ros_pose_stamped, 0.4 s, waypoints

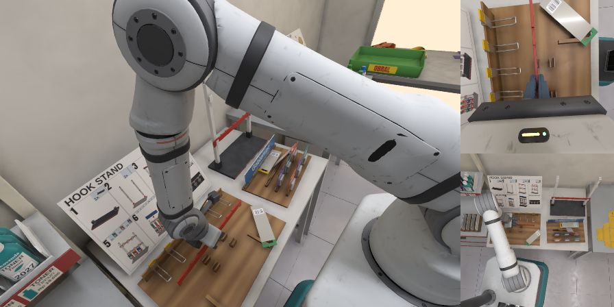R 462 133 801, 6 -37 -93, -99 -15 -1, 5. Base. Camera 155 319 1415, 56 -53 -64, -73 -68 -8
pose: {position: {x: 0.4623, y: 0.1332, z: 0.8015}, orientation: {x: 0.743, y: -0.642, z: 0.146, w: 0.122}}
gripper: {position: 0.0046}
base: {forward: 0.0000, left: 0.0000, turn_left: 0.000}

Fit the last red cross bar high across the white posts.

pose: {position: {x: 0.5085, y: 0.0359, z: 0.9055}, orientation: {x: 0.742, y: -0.642, z: 0.145, w: 0.127}}
gripper: {position: 0.0000}
base: {forward: 0.0002, left: 0.0000, turn_left: 0.000}
